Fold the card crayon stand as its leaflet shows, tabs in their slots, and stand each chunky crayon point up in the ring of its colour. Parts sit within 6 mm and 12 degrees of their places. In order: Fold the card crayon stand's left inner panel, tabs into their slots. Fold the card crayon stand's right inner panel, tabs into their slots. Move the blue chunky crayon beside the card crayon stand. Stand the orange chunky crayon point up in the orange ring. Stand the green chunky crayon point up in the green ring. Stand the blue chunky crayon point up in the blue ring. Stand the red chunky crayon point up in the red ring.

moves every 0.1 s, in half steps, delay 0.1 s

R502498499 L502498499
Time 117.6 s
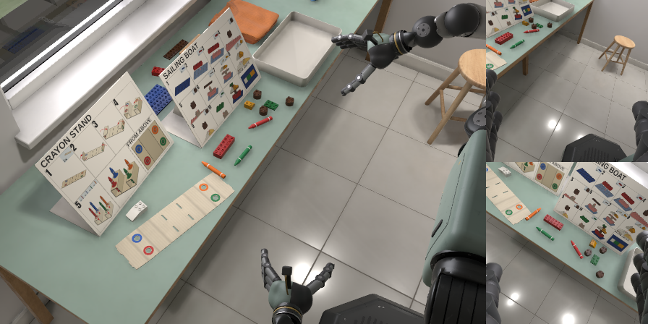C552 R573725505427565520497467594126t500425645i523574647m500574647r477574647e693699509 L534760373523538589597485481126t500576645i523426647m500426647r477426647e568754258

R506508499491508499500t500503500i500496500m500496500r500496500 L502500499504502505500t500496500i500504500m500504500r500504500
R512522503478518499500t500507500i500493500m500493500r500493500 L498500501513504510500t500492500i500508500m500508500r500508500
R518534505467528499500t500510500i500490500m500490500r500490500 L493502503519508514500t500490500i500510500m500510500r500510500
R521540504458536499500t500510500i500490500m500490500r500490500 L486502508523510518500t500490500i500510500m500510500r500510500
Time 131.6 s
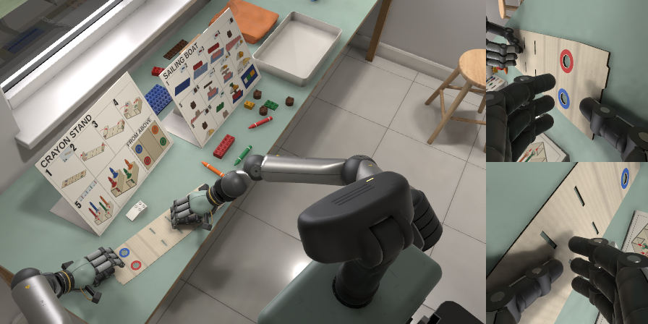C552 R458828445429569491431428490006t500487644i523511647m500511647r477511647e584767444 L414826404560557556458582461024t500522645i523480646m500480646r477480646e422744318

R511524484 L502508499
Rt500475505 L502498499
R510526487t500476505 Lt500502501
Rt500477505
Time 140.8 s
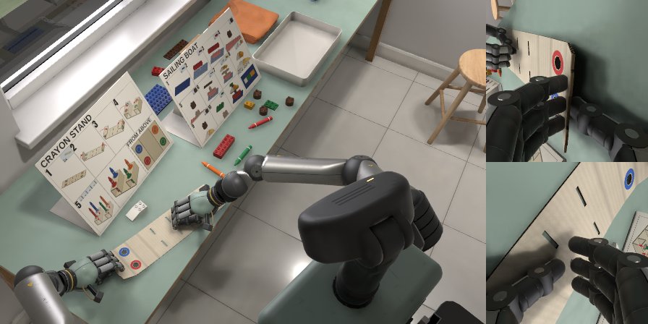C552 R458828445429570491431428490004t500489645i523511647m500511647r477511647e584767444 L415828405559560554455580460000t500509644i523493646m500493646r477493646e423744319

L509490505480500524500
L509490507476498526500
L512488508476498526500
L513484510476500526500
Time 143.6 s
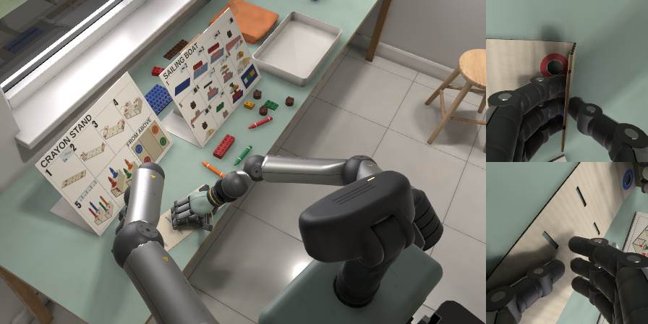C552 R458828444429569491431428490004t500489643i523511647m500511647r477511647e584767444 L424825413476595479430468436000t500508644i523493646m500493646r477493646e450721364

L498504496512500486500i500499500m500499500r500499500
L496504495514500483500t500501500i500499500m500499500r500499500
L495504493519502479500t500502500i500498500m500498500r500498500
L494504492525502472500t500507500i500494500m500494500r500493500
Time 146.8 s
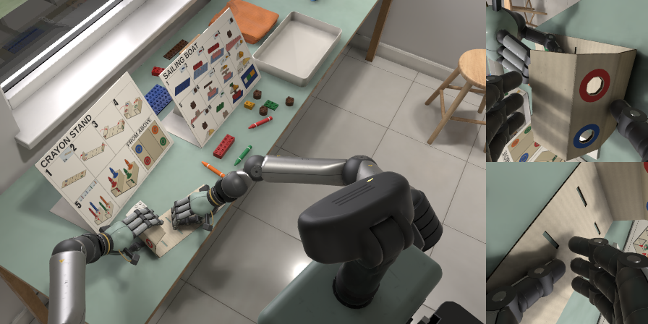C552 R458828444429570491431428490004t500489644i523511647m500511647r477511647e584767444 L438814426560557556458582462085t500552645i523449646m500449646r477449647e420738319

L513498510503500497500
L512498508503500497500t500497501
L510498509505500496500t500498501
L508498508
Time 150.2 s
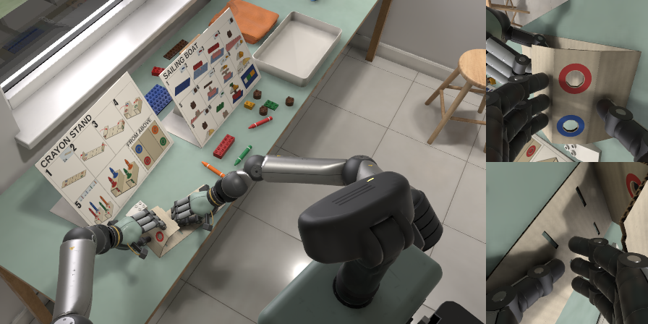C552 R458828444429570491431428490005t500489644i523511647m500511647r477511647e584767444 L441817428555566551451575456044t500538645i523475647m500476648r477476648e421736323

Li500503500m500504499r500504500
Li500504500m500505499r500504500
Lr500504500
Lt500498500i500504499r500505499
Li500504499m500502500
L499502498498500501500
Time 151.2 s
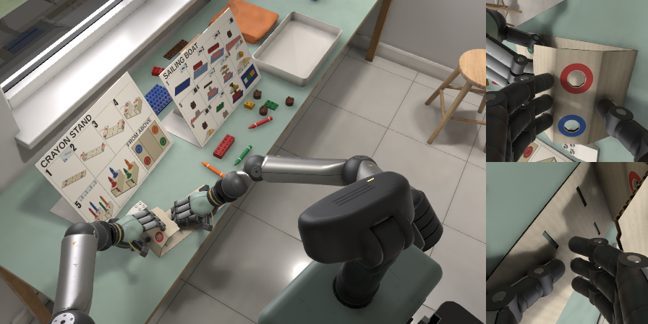C552 R458828444429570491431428490004t500489644i523511647m500511647r477511647e584767444 L441817428552571548447570452042t500539645i523479648m500479648r477480648e421734325

L496506495487498514500
L495508493487498514500
L492510492487500514500t500499500m500503499
L492512492487500514500
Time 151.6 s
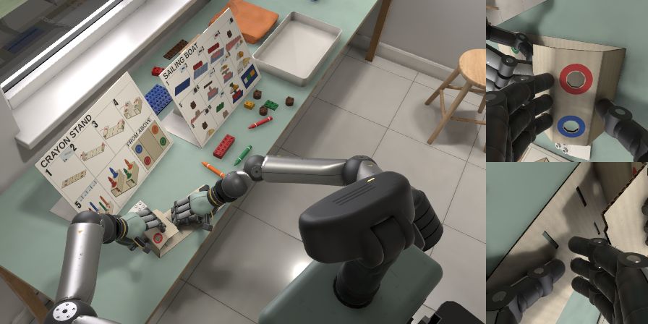C552 R458828444429570491431428490004t500489644i523511646m500511647r477511647e584767444 L440818428544580541440560446041t500538645i523479648m500479648r477479648e422730328

L492512492485500515500
L492512492485500515500
L492512492487498514500
L492512492488498514500
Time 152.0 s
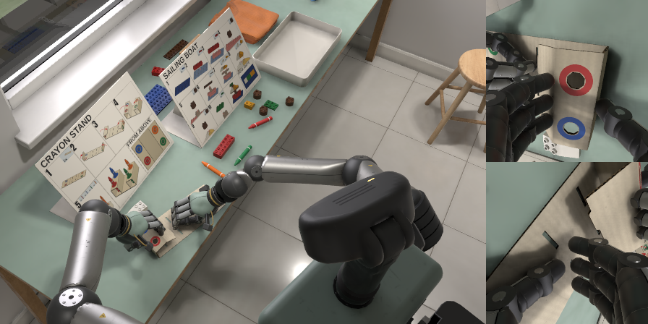C552 R458828444429570491431428490004t500489644i523511646m500511647r477511647e584767444 L439820426535588532435547441041t500538645i523479648m500479648r477480647e424727333

L493508494491500510500
hold
hold
R506522489 Li500501500
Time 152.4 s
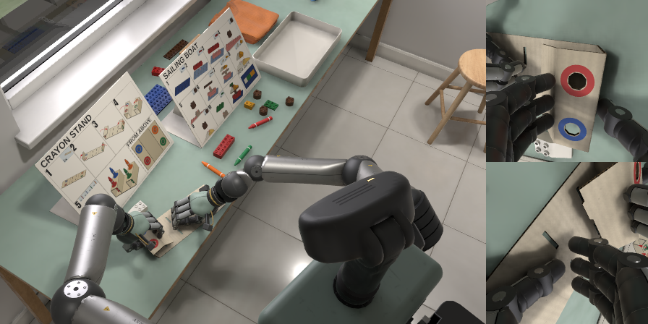C552 R458828444429570491431428490004t500489644i523511646m500511647r477511647e584767444 L438821426530591528432541439040t500538645i523480648m500480647r477481647e425725336

Lm500503500
hold
L499500498498500501500
L498500496497500503500
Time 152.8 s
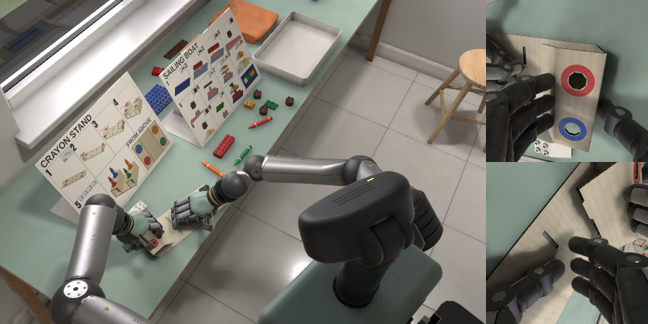C552 R458828444429570491431428490004t500489644i523511646m500511647r477511647e584767444 L438821425530591528432541439039t500538645i523480648m500481648r477481647e425725336

L498502496496500506500
L497504497496500506500
L497506497495500504500
Rt500479505 L497506497495498504500r500502500e509492516
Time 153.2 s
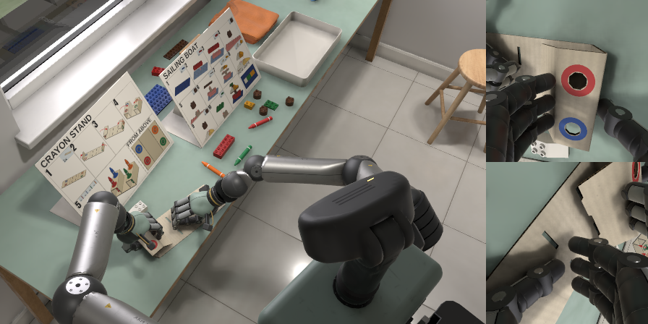C552 R458828444429570491431428490004t500489644i523511646m500511647r477511647e584767444 L437822425526593525431536438039t500538645i523480648m500481648r477481647e426725338

hold
Lr500503500
Li500502500r500503499
Rt500478506
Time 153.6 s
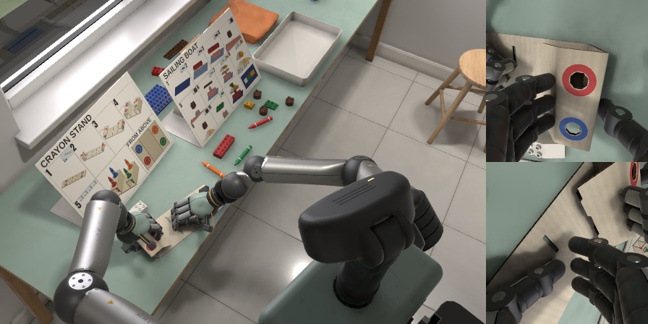C552 R458828443429570490431428490004t500489643i523511646m500511647r477511647e584767444 L437822425525594524431534436039t500538645i523480648m500481648r477482647e427723339

R507522497 Li500503500r500502499
hold
L505500502497500503500
L509498505492500508500
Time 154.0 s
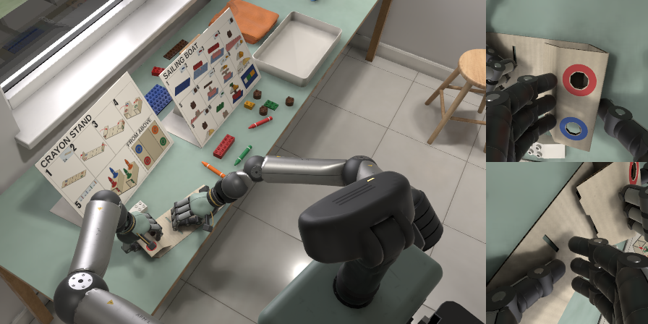C552 R458828444429570490431428490004t500489643i523511646m500511647r477511647e584767444 L437822425525594524431534436038t500538645i523482648m500482648r477483647e427723339

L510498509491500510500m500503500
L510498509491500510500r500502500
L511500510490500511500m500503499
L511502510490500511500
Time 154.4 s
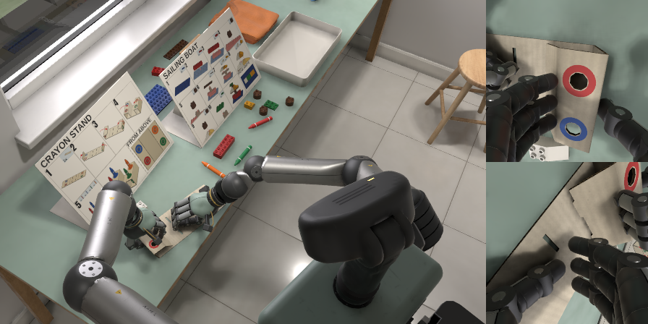C552 R458828444429570490431428490004t500489643i523511646m500511647r477511647e584767444 L439822426518597517429525435037t500538645i523482648m500483648r477484647e430722345

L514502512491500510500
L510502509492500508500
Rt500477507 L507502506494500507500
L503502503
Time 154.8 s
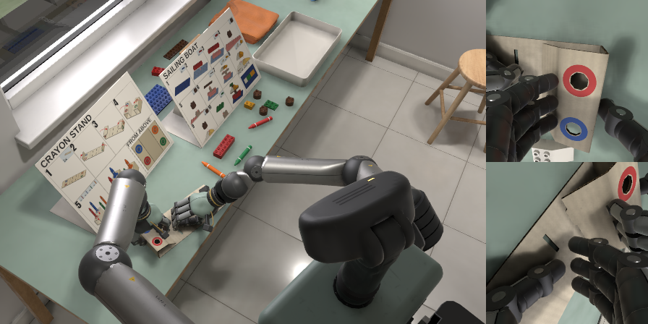C552 R458828444429570490431428490004t500489643i523511646m500511647r477511647e584767444 L441822429511599511427516433037t500539645i523483648m500484647r477484647e436721352

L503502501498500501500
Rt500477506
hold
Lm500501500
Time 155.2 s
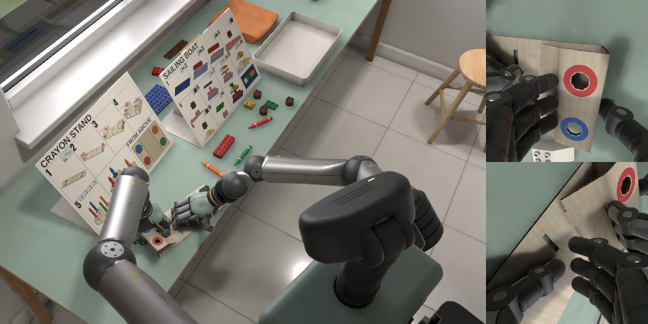C552 R458828444429570490431428490004t500489644i523511646m500511647r477511647e584767444 L442822429510599510427514433038t500539645i523483648m500484647r477485647e438721354

Lt500499500i500495500m500495500r500497500
Lt500499500i500497499m500497499r500497499
Lt500499500i500497499m500497499r500497499
Lt500501500i500495500m500496499r500497499
Lt500501500i500494501m500494501r500496500
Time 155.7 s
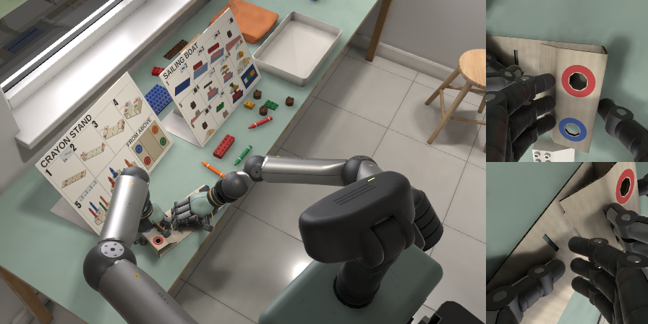C552 R458828444429570490431428490004t500489644i523511646m500511647r477511647e584767444 L442823429510599510427514433040t500539645i523480647m500481646r477482646e438721354

Rt500477505 Lt500501500i500494501m500494501r500494501
Lt500499500m500494501r500493502
Lt500499500r500492502
Lr500492501
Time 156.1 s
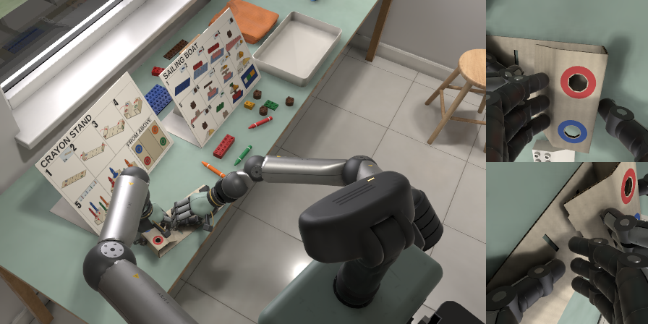C552 R458828444429570490431428490004t500489644i523511646m500511647r477511647e584767444 L442823429510599510427514433048t500540645i523474648m500474647r477475647e438721354

Lr500495500
Li500499500r500500499
Lr500502499
Li500499500r500503500
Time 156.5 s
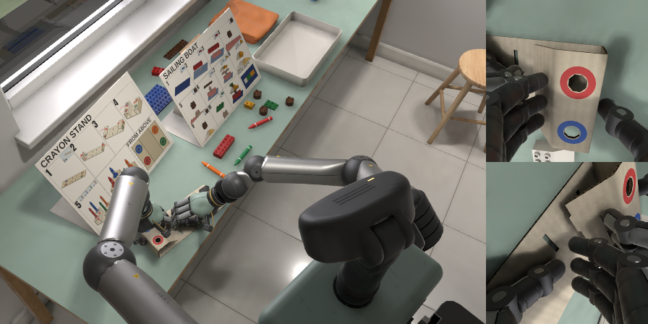C552 R458828444429570490431428490004t500489644i523511646m500511647r477511647e584767444 L442823429510599510427514433049t500539645i523473648m500473647r477471647e438721354

hold
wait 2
L497500499i500501500
hold
hold
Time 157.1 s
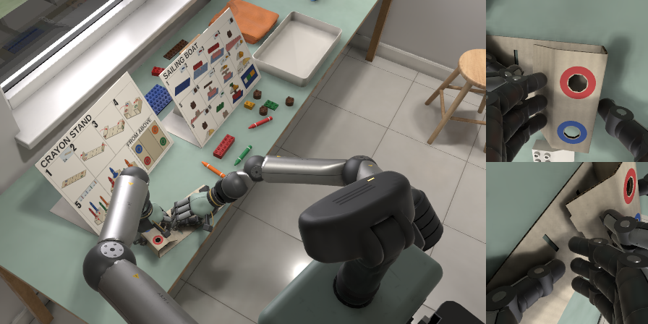C552 R458828444429570490431428490004t500489644i523511646m500511647r477511647e584767444 L441823429510599510427514433049t500539645i523472648m500473647r477473647e438721354

Li500501500
Li500502500
hold
L499502498499500503500
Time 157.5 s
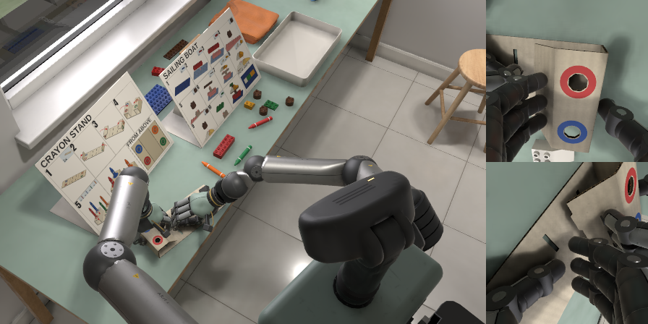C552 R458828444429570490431428490004t500489644i523511646m500511647r477511647e584767444 L441823429510599510427514433049t500539645i523473648m500473647r477473647e438721354

L499504498497500503500
L500504500497500503500
hold
Li500500499
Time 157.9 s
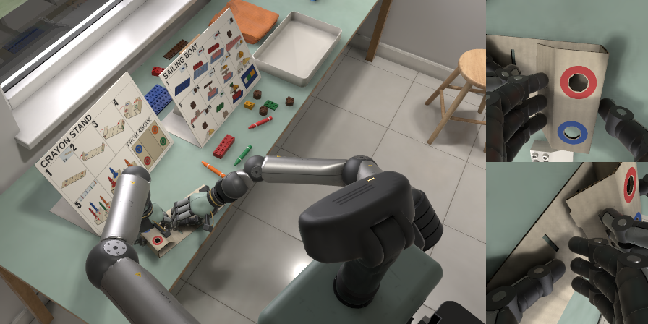C552 R458828444429570490431428490004t500489644i523511646m500511647r477511647e584767444 L441823429508599508427512433049t500539645i523474648m500473647r477473647e439721355

Li500499499
hold
Rt500476506 Li500498500
Li500506499m500506500r500506500
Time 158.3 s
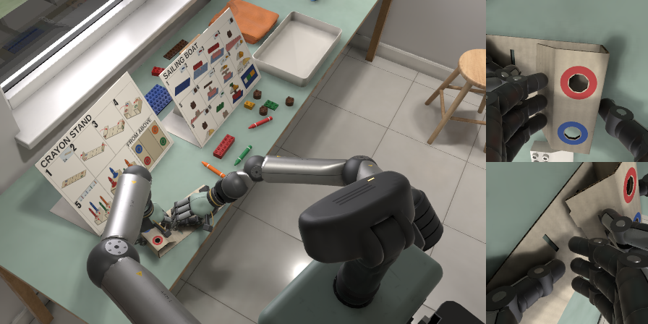C552 R458828444429570490431428490004t500489644i523511646m500511647r477511647e584767444 L441823429508599508427511433049t500539645i523473647m500473647r477473647e439721355

hold
hold
Li500505500m500507499r500507499
Lt500499500i500505500m500508498r500507498
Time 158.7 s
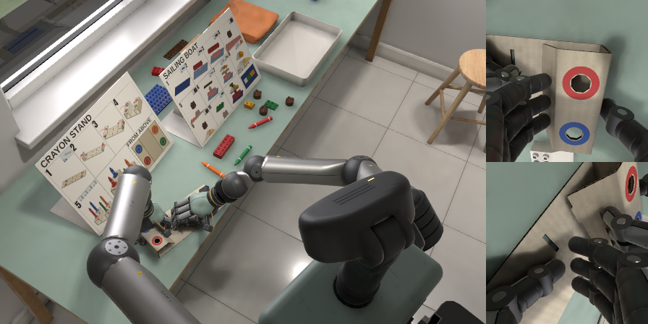C552 R458828444429570490431428490004t500489644i523511646m500511647r477511647e584767444 L441823429508599508427512433046t500540645i523477647m500477647r477477647e439721355

Li500505500r500507498
Lm500505498r500505498
Lm500502499r500502499
Li500499500m500499500r500499500
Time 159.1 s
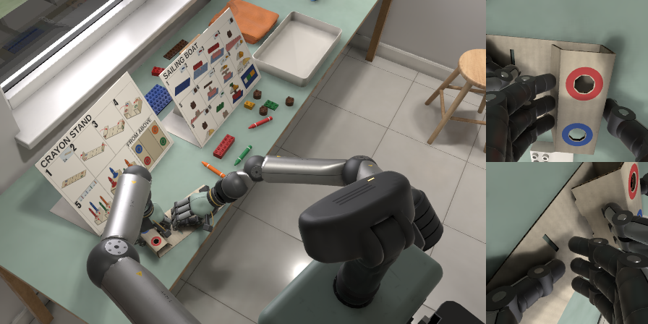C552 R458828444429570490431428490004t500489644i523511646m500511647r477511647e584767444 L441823429508599508427511433043t500542645i523481647m500482646r477482646e439721355

hold
Li500498500m500497501r500497501
Li500497500m500496501r500496501
Li500496499m500496501r500495501
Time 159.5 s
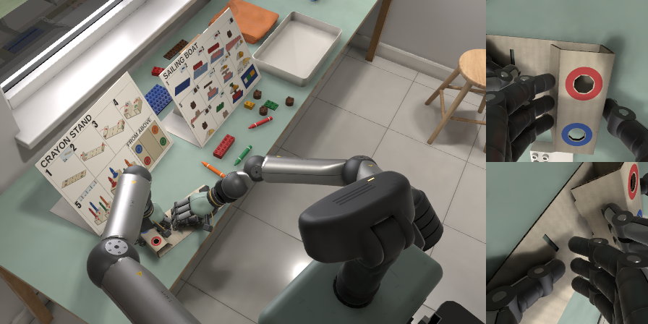C552 R458828444429570490431428490004t500489644i523511646m500511647r477511647e584767444 L441823429508599508427511433044t500542645i523480647m500480646r477480646e439721355

Lm500499500r500499500
Li500499499m500501500r500501500
Li500504501m500505500r500505500
Li500503501
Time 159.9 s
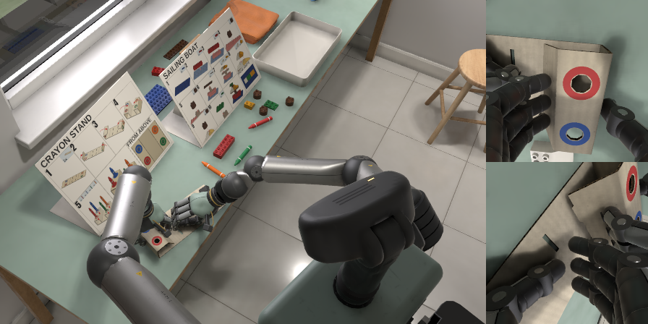C552 R458828444429570490431428490004t500489644i523511646m500511647r477511647e584767444 L441823429508599508427511433046t500541645i523476646m500477647r477477647e439721355

Li500503501r500505500
Li500504500m500502500r500506499
Li500504500r500506499
Li500504500r500507498
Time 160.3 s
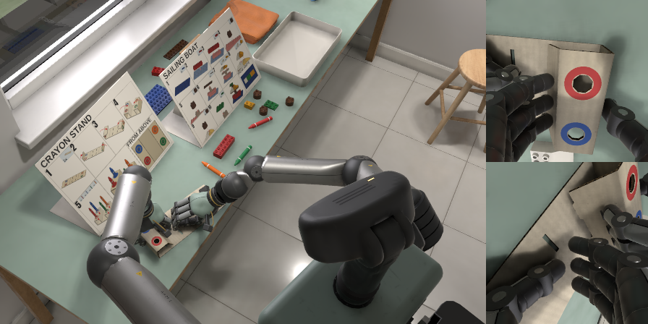C552 R458828444429570490431428490004t500489644i523511646m500511647r477511647e584767444 L441823429508599508427512433044t500541645i523479647m500479648r477480648e439721355

Li500505500m500502500r500508498
hold
hold
hold
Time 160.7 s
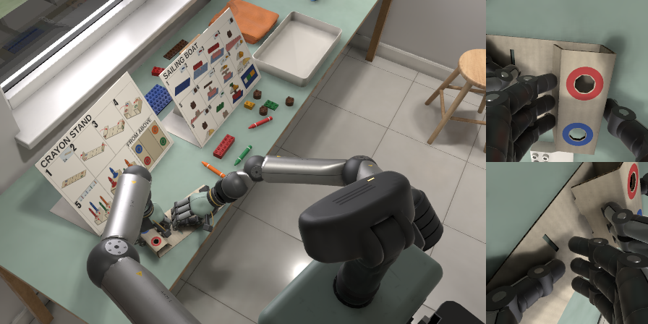C552 R458828444429570490431428490004t500489644i523511646m500511647r477511647e584767444 L441823429508599508427511433044t500542645i523482648m500481648r477483647e439721355

hold
hold
Li500506498m500506499r500505499
Li500507498
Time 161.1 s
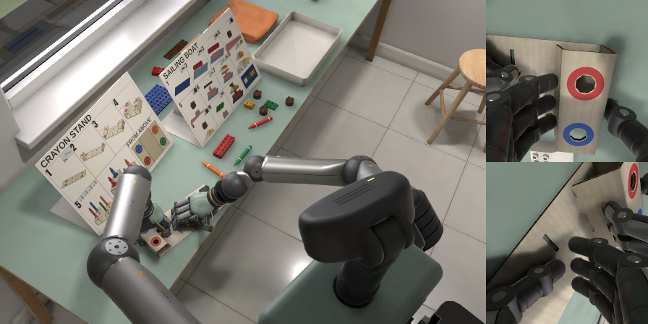C552 R458828444429570490431428490004t500489644i523511646m500511647r477511647e584767444 L441823429508599508427511433043t500542645i523483648m500482648r477484647e439721355

Li500507498r500505500
Li500507498m500505499r500505500
Li500507498m500506498r500506499
Lm500507498r500506498
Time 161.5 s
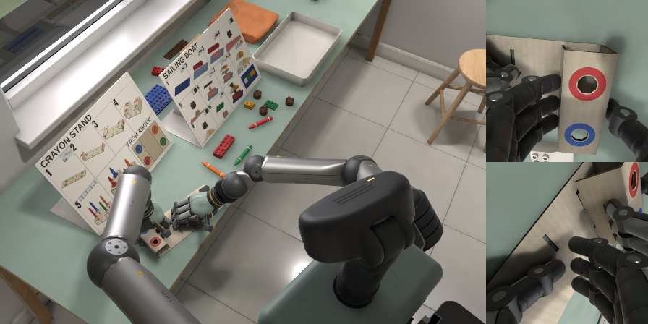C552 R458828444429570490431428490004t500489644i523511646m500511647r477511647e584767444 L441823429508599508427511433040t500544645i523486647m500486647r477487648e439721355

hold
hold
hold
hold
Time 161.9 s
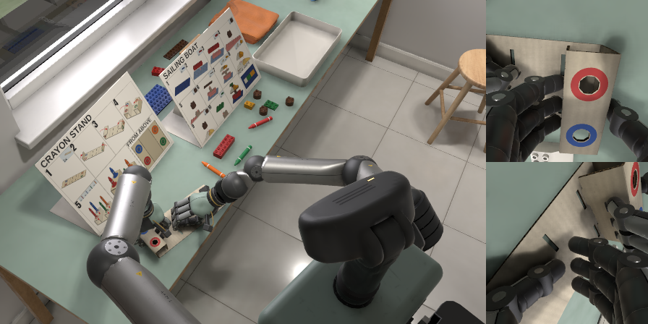C552 R458828444429570490431428490004t500489644i523511646m500511647r477511647e584767444 L441823429508599508427511433038t500545645i523489646m500489646r477489647e439721355

L502500499
L505500502
Rt500475506 L506500504
L505500502
hold
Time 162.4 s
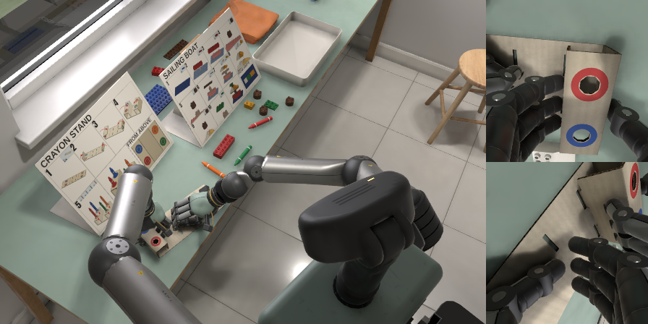C552 R458828444429570490431428490004t500489644i523511646m500511647r477511647e584767444 L442823430508599508427511433039t500545645i523489646m500489646r477489647e440721356

L503500501
hold
hold
L502502499
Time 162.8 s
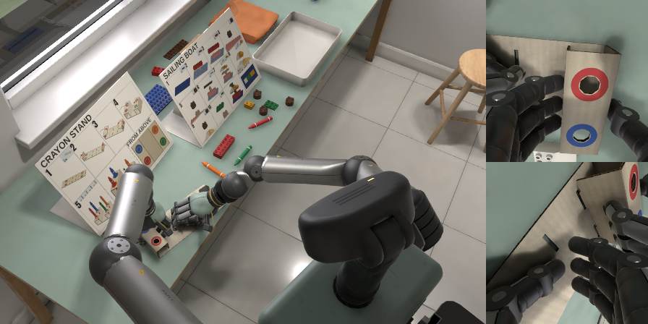C552 R458828444429570490431428490004t500489644i523511646m500511647r477511647e584767444 L442823430508599508427511433039t500546645i523489646m500489646r477489647e440721356

L503502501
L503502501
R507524495 L503504501
L503506501
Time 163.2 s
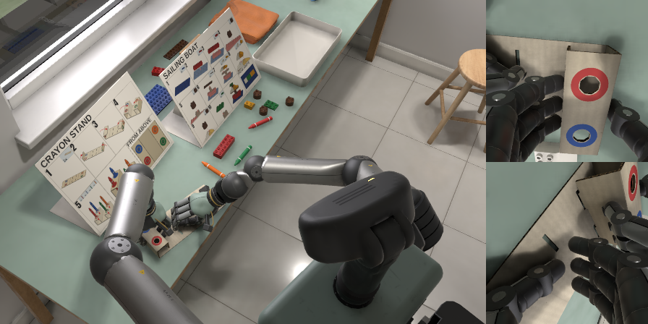C552 R458828444429570490431428490004t500489644i523511646m500511647r477511647e584767444 L442823430508599508427511433039t500546645i523489646m500489646r477489647e441721356

hold
L502508499
L502508499
L500508500
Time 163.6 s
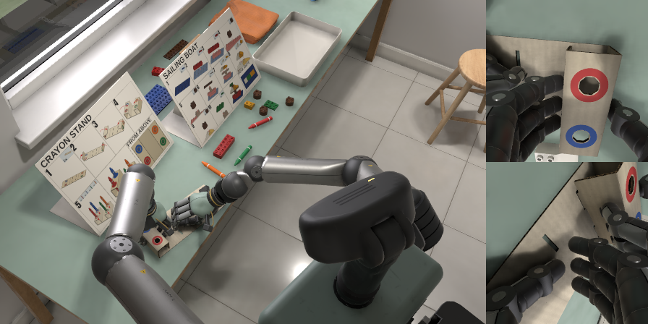C552 R458828444429570490431428490004t500489644i523511646m500511647r477511647e584767444 L443824430508599508427511433039t500546645i523489646m500489646r477489647e441721357

L499508498
L499508498
L499508498
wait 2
Lt500508500i500497500m500497500r500497500
L499508498t500511499
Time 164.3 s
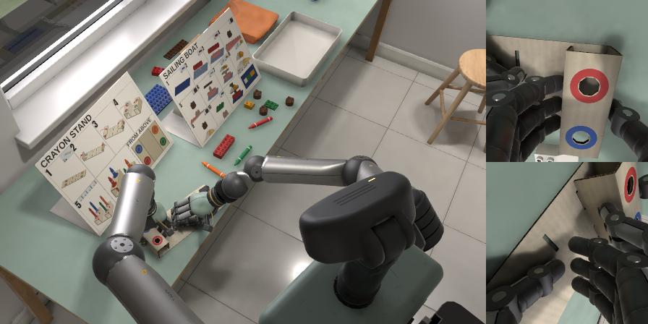C552 R458828444429569490431428490004t500489644i523511646m500511647r477511647e584767444 L443824430508599508427511433039t500546645i523489646m500489646r477489646e441722357

Lt500512498i500497499m500497499r500497499
Lt500505499i500497499m500497499r500497499
L498498496t500498500i500496500m500496500r500496500
Lt500495501i500494501m500494501r500495501
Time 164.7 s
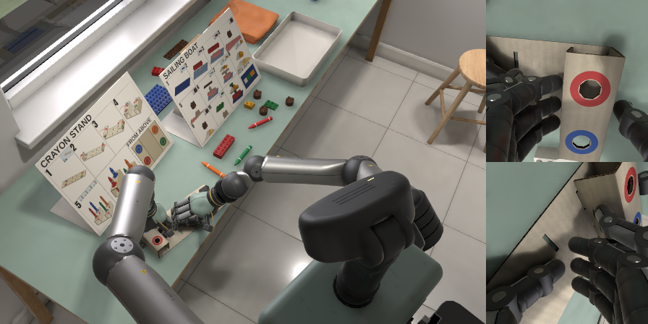C552 R458828444429570490431428490004t500489644i523511646m500511647r477511647e584767444 L443826430508599508427511433052t500556644i523486645m500487645r477487646e441723357

Li500494501m500494501r500494501
Li500494501m500494501r500495501
Lm500495501r500495501
Lr500497500
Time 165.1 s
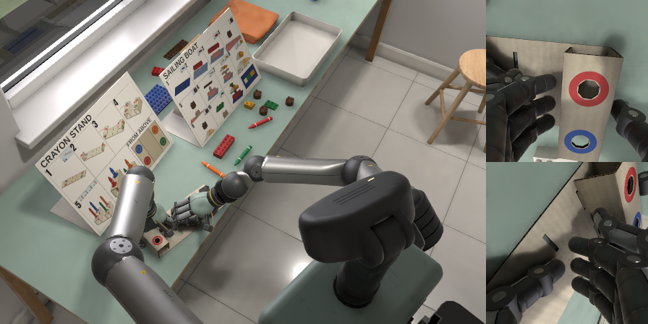C552 R458828444429570490431428490004t500489644i523511646m500511647r477511647e584767444 L443825430508599508427512433054t500552645i523480646m500480646r477481646e441723357

Lt500499500r500498500
Li500499500
R507520495 L499498498
R507510495 L499484498
R505494496t500476506 L499468498
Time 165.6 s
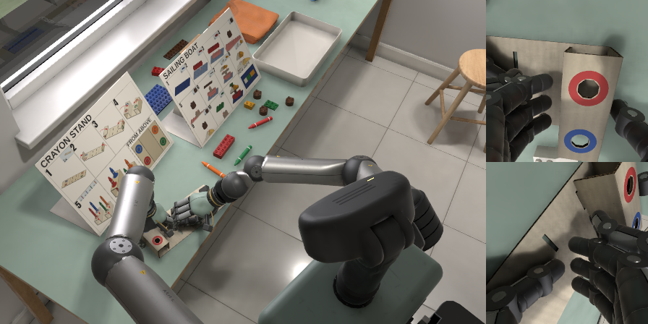C552 R458828444429570490431428490005t500488644i523511646m500511647r477511647e584767444 L443825430508599508427511433056t500551645i523478646m500477647r477478647e441722357

R507478495 L501454497
R507466497t500482504 L503448497
R504462498t500489502 L503454497
R499464498t500505499 L503466497
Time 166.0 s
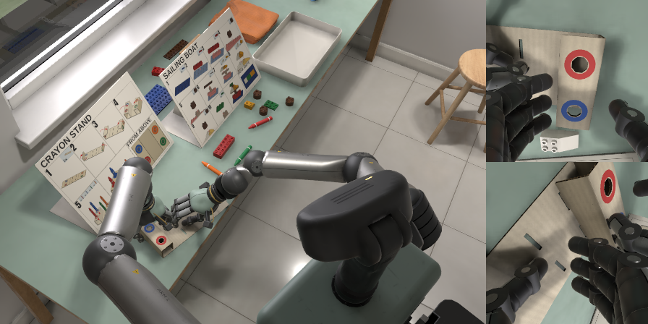C552 R459822443430570490430429490024t500469650i523511646m500511647r477511647e585766445 L442815430508599508427512433056t500551645i523477646m500477647r477478647e439717355

R499478498t500516496 L501480497
Rt500518496
Rt500513496
hold
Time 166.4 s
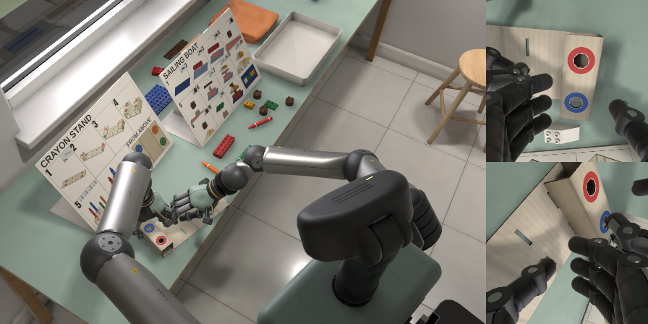C552 R459819444430570490430429490011t500482647i523511646m500511647r477511647e585764446 L443812431508599508427512433056t500551645i523477646m500477647r477478647e438714354

Rt500504499
hold
L502498495
R500500496
L500498496
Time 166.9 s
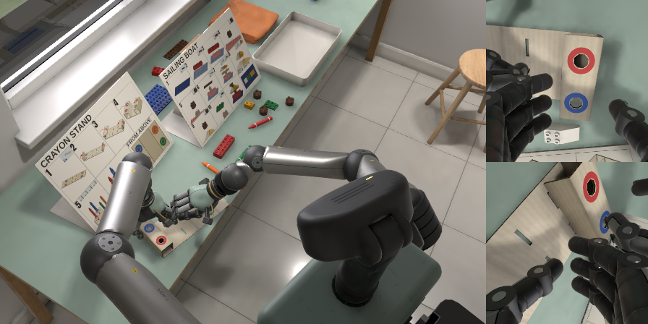C552 R459819443430570490430429490006t500487645i523511647m500511647r477511647e585764446 L443812430508599508427511433056t500551645i523477646m500477647r477478647e438714354

hold
hold
R510496509498494501500t500499500i500502500m500501500r500502500 L498498494506500493500t500496500i500501500m500502500r500502500
R521494519499486503500t500495500i500505500m500505500r500505500 L497496493513498486500t500492500i500505500m500506500r500506500
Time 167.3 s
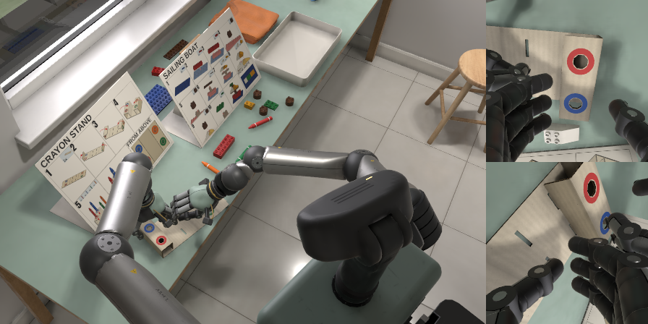C552 R459819443430570489430429490006t500487645i523511647m500511647r477511647e585764446 L443812430509599509427512433056t500551645i523477646m500477647r477478647e438714354

R528492525498482505500t500492500i500508500m500508500r500508500 L493494490520498481500t500489500i500508500m500509500r500509500
R532492528498480505500t500492500i500508500m500508500r500508500 L493492490524498479500t500488500i500510500m500506500r500505500e452518438
R536492532498476505500 L493492490525496476500t500488500i500505500m500506500r500506500e456520434
R537490536496474506500 L496492491526496474500t500488500i500505500m500505500r500505500
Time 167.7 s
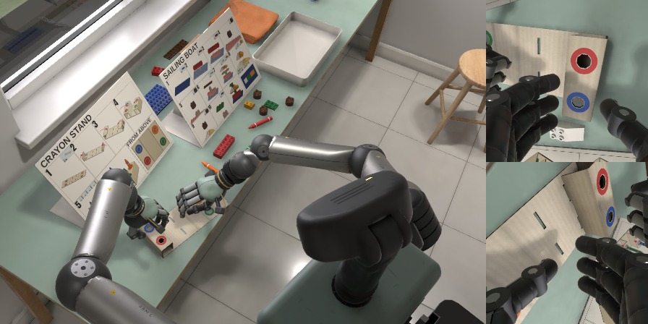C552 R465818449430568479435426482020t500480645i523518646m500518647r477518647e589761448 L442811429522595523431532435038t500540645i523485647m500485647r477485647e429717343

R540490537494474507500r500501500 L494492492528496473500t500488500r500504500
R542492536496472506500 L493494490528496473500t500488500
R542492536496472506500 L493492488528496473500t500488500
R537490536495474504500 L493492490528496475500t500488500
